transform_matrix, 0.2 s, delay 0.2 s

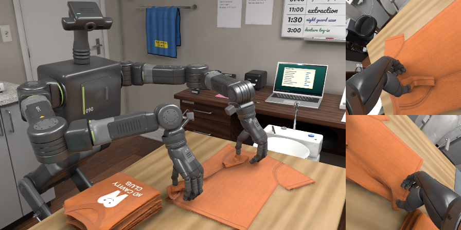R 579 -132 38, -31 0 -95, 95 0 -31, 40, tips 15 19 124, 21 74 126, 4 75 125, -13 75 121, -27 77 109. L 654 153 37, -31 0 -95, -95 0 31, 40, tips 15 -19 124, 21 -74 125, 4 -75 125, -12 -75 122, -28 -77 109. Base. Camera 1002 -787 543, -54 77 -34, 82 57 -2
right matrix: 0.001 0.951 -0.309 0.579 1.000 0.000 0.004 -0.132 0.003 -0.309 -0.951 0.038; gripper: 0.040; thumb: 0.015 0.019 0.124; index: 0.021 0.074 0.126; middle: 0.004 0.075 0.125; ring: -0.013 0.075 0.121; little: -0.027 0.077 0.109
left matrix: -0.003 -0.950 -0.311 0.654 -1.000 0.003 0.000 0.153 0.001 0.311 -0.950 0.037; gripper: 0.040; thumb: 0.015 -0.019 0.124; index: 0.021 -0.074 0.125; middle: 0.004 -0.075 0.125; ring: -0.012 -0.075 0.122; little: -0.028 -0.077 0.109
base: 0.000 0.000 0.000

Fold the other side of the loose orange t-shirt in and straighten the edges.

right matrix: 0.009 0.987 -0.162 0.570 1.000 -0.008 0.006 -0.133 0.004 -0.162 -0.987 0.052; gripper: 0.060; thumb: 0.015 0.009 0.124; index: 0.021 0.084 0.126; middle: 0.004 0.084 0.125; ring: -0.013 0.085 0.121; little: -0.027 0.086 0.109
left matrix: -0.004 -0.986 -0.164 0.649 -1.000 0.004 0.001 0.149 0.000 0.164 -0.986 0.051; gripper: 0.060; thumb: 0.015 -0.009 0.124; index: 0.021 -0.085 0.125; middle: 0.004 -0.084 0.125; ring: -0.012 -0.084 0.122; little: -0.028 -0.087 0.109
